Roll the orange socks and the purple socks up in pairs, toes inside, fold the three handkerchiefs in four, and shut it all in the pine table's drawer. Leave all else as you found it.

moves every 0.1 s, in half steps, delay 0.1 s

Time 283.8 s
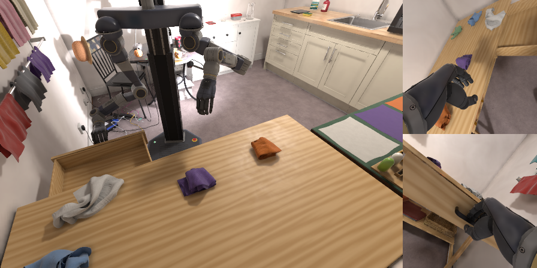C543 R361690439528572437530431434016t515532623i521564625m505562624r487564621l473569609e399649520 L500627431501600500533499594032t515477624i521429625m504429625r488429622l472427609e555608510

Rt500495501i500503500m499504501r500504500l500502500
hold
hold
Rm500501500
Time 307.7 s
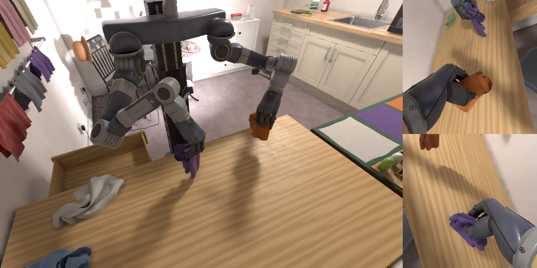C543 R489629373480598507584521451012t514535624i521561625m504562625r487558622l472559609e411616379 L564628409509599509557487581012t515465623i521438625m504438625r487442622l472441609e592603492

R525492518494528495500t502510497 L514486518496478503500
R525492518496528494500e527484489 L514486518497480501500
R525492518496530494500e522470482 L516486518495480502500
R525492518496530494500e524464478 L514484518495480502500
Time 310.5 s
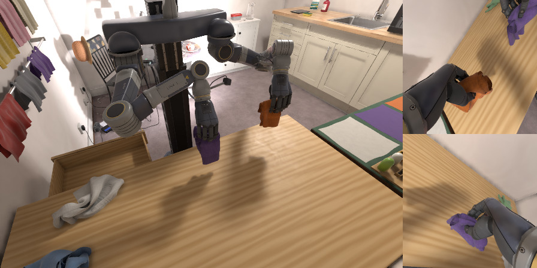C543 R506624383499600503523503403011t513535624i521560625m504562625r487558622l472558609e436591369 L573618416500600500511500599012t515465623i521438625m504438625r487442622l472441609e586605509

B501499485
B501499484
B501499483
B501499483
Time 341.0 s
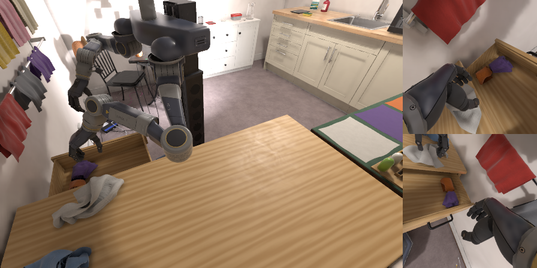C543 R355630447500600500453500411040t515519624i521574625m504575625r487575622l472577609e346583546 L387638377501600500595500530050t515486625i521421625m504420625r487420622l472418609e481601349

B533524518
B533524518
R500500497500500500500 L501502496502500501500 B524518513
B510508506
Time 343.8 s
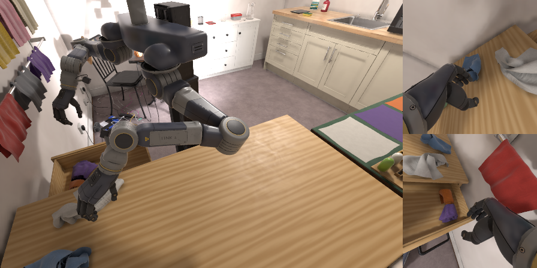C543 R351630423500600500459500409040t515519624i521574625m504575625r487575622l472577609e337583522 L425632317498600492576507564045t515483625i521423625m504423625r487422622l472421609e521599355

L549502442496486499500t500498500e517492517
L549502442496486499500t500499500m500501500
L546502442496486499500t500498500l501501500
L547506440496486499500t500500499
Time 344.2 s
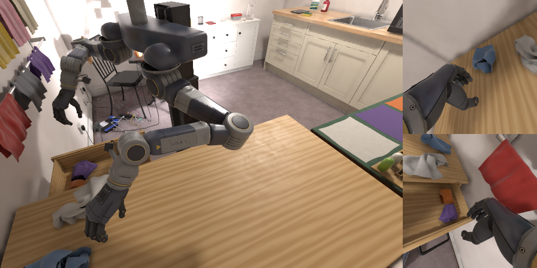C543 R351630423500600500459500409040t515519624i521574625m504575625r487575622l472577609e337583522 L436632304500599489569508572043t515482625i521424625m504423625r487423622l472421609e525599359

L547506440496486499500
L547506440497486500500t500501500e502496501
L546508439496486499500r500501500e500494497
L546510439496486499500t500495500i500503500m500501500
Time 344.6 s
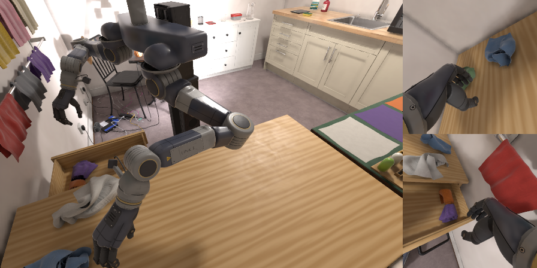C543 R351630423500600500459500409040t515519624i521574625m504575625r487575622l472577609e337583522 L446634290501599487561510579043t515482624i521424625m504424625r487423622l473422609e525599361

L544510438496486499500t500499500i500501500m500501500r500501500l500501500
L543512437496486499500
L543514437496486499500r500501500e489502485
L543514437496486499500e489496483
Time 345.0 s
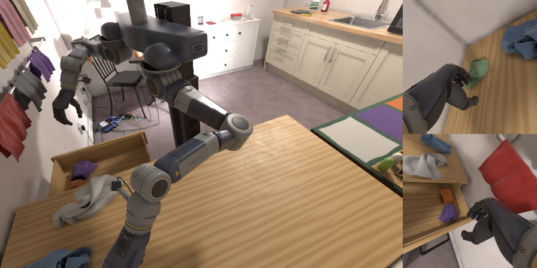C543 R351630423500600500459500409040t515519624i521574625m504575625r487575622l472577609e337583522 L455637276504599484553511584040t515480624i521425625m504425625r487424622l473422609e524600359

L541514435496486499500t500499500i500501500e485498480
L541516435496486499500t500500501e481500476
L537516440496486499500t500500501
L522508464t500501500
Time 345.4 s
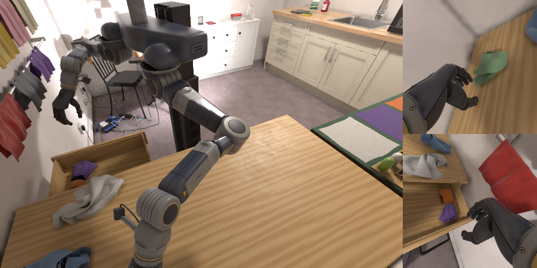C543 R351630423500600500459500409040t515519624i521574625m504575625r487575622l472577609e337583522 L465640261506598483543513589040t515480624i521426625m504425625r487425622l473423609e521599355

L508502491t500500499
hold
hold
hold
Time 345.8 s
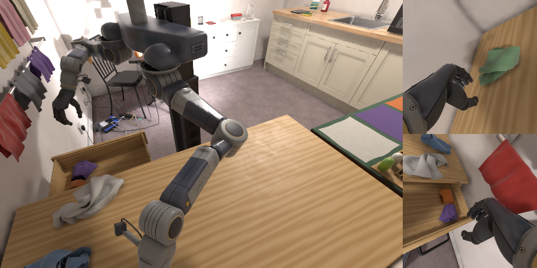C543 R351630423500600500459500409040t515519624i521574625m504575625r487575622l472577609e337583522 L467642256507598482540514590040t515481624i521426625m504425625r487425622l473423609e519600353

hold
L499498502
hold
L499498502
hold
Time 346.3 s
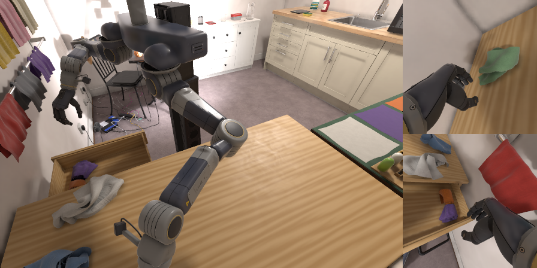C543 R351630423500600500459500409040t515519624i521574625m504575625r487575622l472577609e337583522 L467642256507598482540514590040t515481624i521426625m504425625r487425622l473423609e519600353

hold
L500498503
L496502486501500498500t500498500i500501500r500502500l500502500
L486512457504502498500t500494500i500503500m500502500
L479518438504504498500t500499500i500501500m500501500r500503500l500504500
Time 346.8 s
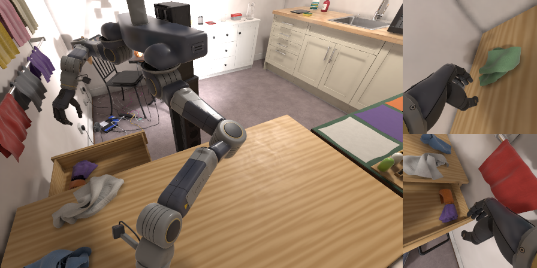C543 R351630423500600500459500409040t515519624i521574625m504575625r487575622l472577609e337583522 L466642253508598482541513591039t515480624i521427625m504425625r487426622l473424609e518599352

L477522437504504498500t500496500i500503500m500502500
L482520443505502497500t500499500i500503500m500503500r500503500l500503500
L486520454505502497500i500501500m500501500l500502500
L489522467504504498500t500494499i500503499m500502499r500504500l500503500
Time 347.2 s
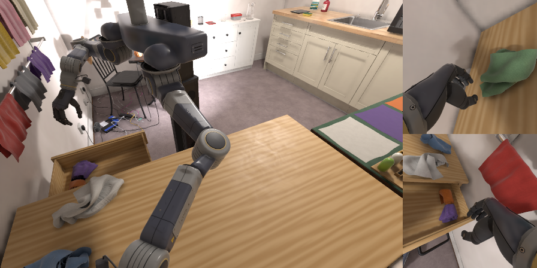C543 R351630423500600500459500409040t515519624i521574625m504575625r487575622l472577609e337583522 L462648240509599487543508590032t515476624i521430625m504428625r487429622l473427609e505598341

L492524478504504498500t500501500i500501500m499500500
L495524488t500497500i500502500m500501500
L497524495501500498500t500500501m500502501
L498526499t500499500i500501500m501500500
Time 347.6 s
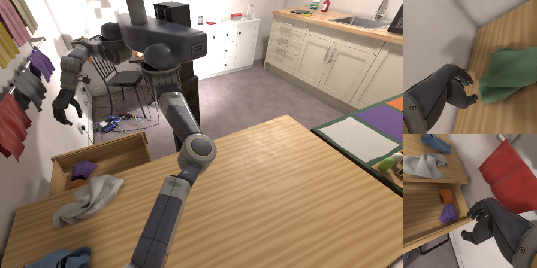C543 R351630423500600500459500409040t515519624i521574625m504575625r487575622l472577609e337583522 L460654235510599490545504589029t515474624i521432625m504429625r487432622l473430609e495598336

L500528500t500494499i500503500m500502500
L499522502t500499500i500499500m500501500e493504499
Lt500496500i500501500m500502500
Lt500503501i500499500m500502500
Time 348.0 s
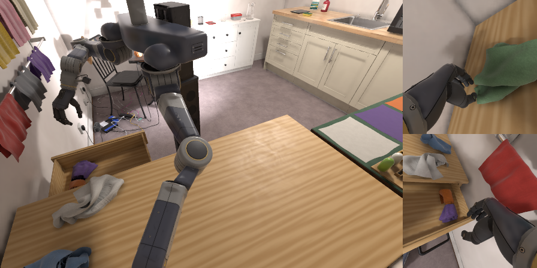C543 R351630423500600500459500409040t515519624i521574625m504575625r487575622l472577609e337583522 L460659235510599490545504589024t515471624i521433625m504431625r487432622l473430609e492600335

hold
hold
hold
L499508504
L498518506
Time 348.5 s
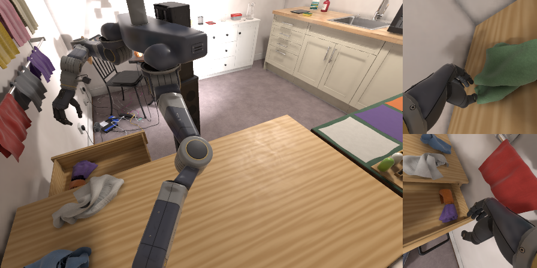C543 R351630423500600500459500409040t515519624i521574625m504575625r487575622l472577609e337583522 L460659235510599490545504589026t515473625i521433625m504433625r487432622l473430609e493600335

L498522506
L499518504
L501512506
L499508504
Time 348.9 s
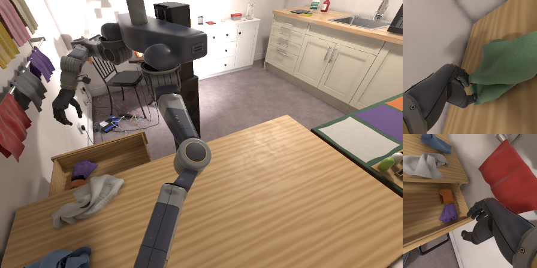C543 R351630423500600500459500409040t515519624i521574625m504575625r487575622l472577609e337583522 L459664235510599490545504589026t515473625i521433625m504433625r487432622l473430609e492602336

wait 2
L500502503
Lt500499500i500502500m500502500r500502500l500502500
Lt501495499i500501500m500501500r500505500l500506500
Lt501491498i500503499m500502499
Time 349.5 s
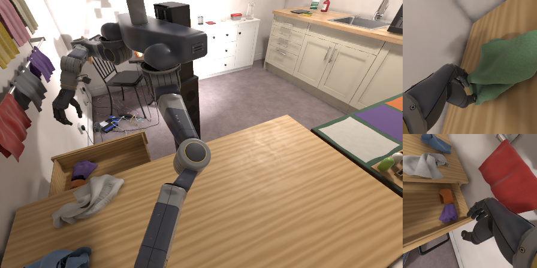C543 R351630423500600500459500409040t515519624i521574625m504575625r487575622l472577609e337583522 L459664235510599490545504589025t515473625i521433625m504433625r487433622l473430609e491602336

Lt501488497i500504499m500502499r500504500
Li500504499
Lt500498500i500501500l500501500
Lt500500501i500501500r500501500
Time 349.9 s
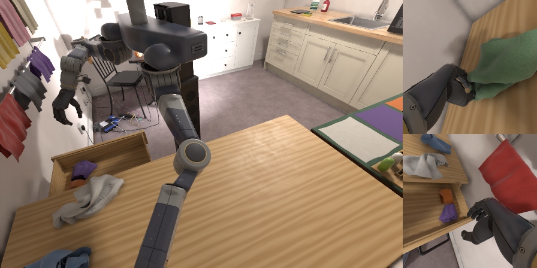C543 R351630423500600500459500409040t515519624i521574625m504575625r487575622l472577609e337583522 L459665235510599490545504589011t516463622i521437624m504435624r487438622l473436609e491602336

Lm500501500l500501500
Lt500498500i500502500r500501500l500502500
Lm500502500r500502500
Lt500498499i500502500m500502500l500502500
Lt500498499i500502500m500502500r500502500
Lt500497499i500502500m500502500l500501500
Ll500501500
Li500502500r500501500
Lt500498500m500501500l500501500
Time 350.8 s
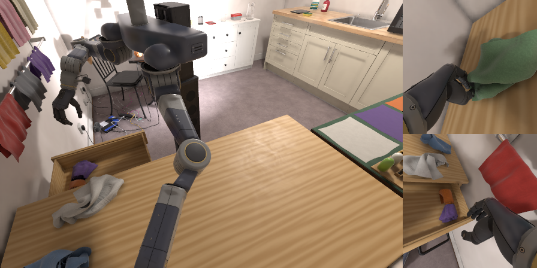C543 R351630423500600500459500409040t515519624i521574625m504575625r487575622l472577609e337583522 L459665235510599490545504589003t516459622i521441624m504439624r487442622l472440609e491602336

Li500502500r500501500l500501500
Lt500498499i500502499m500502500r500501500l500502500
Lt500498499i500502499r500502500
Lt500498500m500502500
Lt500498500i500501500
L500498503
Li500502500m500501500r500501500l500501500
Lt500498500
Ll500501500
L500498503i500502500m500501500r500501500l500501500
L500494503t501497499i500503499l500502500
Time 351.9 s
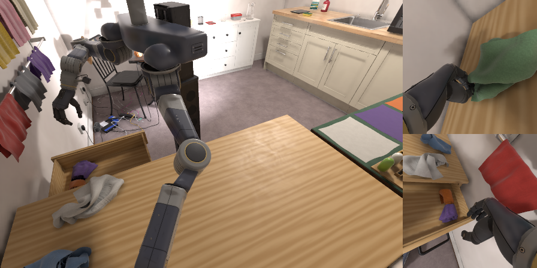C543 R351630423500600500459500409040t515519624i521574625m504575625r487575622l472577609e337583522 L459665236510599490545504589000t516455622i521444624m504443624r487445622l472443609e491602336

L500488503m500501500r500501500
L502484501499500502500t500501500i500502500r500499500l501500500
L503486503499500504500t500508502i500497501m500497501r500495500l500495500
L503488503499500504500t499512503i500495501m500495501r500493500l500493500
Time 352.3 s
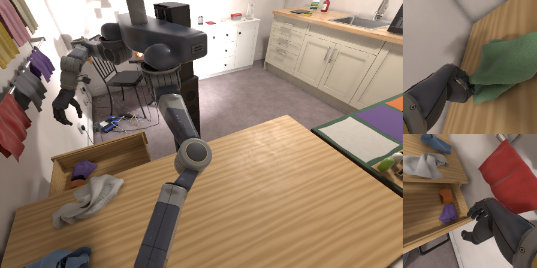C543 R351630423500600500459500409040t515519624i521574625m504575625r487575622l472577609e337583522 L459663236510599490545504589000t516455622i521444624m504444624r487445622l472444609e492602336

L502490504499502504500t500511502i500494501m500495501r500493500l500493500
L502490504499502504500t500510501i500494500m500494500r500494500l500493500
L505490504499500504500t500505500i500497500m500497500r500497500l500496500
L505490504499500504500t500506500i500495500m500494500r500495500l500494500
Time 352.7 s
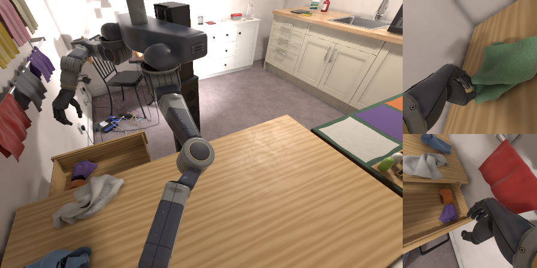C543 R351630423500600500459500409040t515519624i521574625m504575625r487575622l472577609e337583522 L460661236506599489545507589014t515467624i521438625m504438625r487437622l472436609e494602337

L506492505499500504500m500497500l500497500
L505494507499500504500t500506500i500494500m500494500r500494500l500494500
L505496507500500503500
L503498503500500503500r500497500
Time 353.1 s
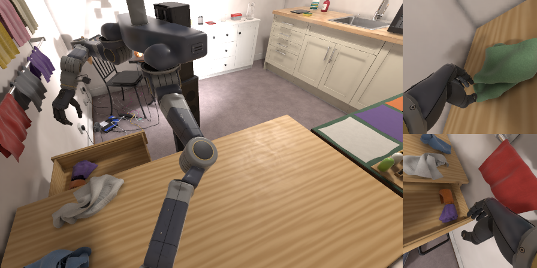C543 R351630423500600500459500409040t515519624i521574625m504575625r487575622l472577609e337583522 L460660236503599489545509589026t515473624i521433625m504433625r487432622l472430609e496603338

L502498501
Lt500501500
hold
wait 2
L499502502501504498500t500497500i500501500m500501500r500501500l500501500
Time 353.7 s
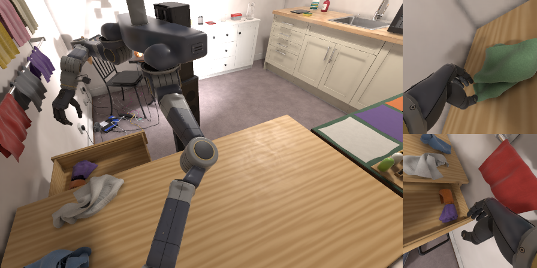C543 R351630423500600500459500409040t515519624i521574625m504575625r487575622l472577609e337583522 L461660236502599489545509589032t515476624i521430625m504430625r487429622l472427609e496603338

L496508502501510498500t501493499i500503500m500502500r500502500l500502500
L494512501503512500500t500499500i500501500m500501500
L496514502504510498500t500496499i500503499m500502499
L497510503501506498500t499500500i500501500m500501500r500501500
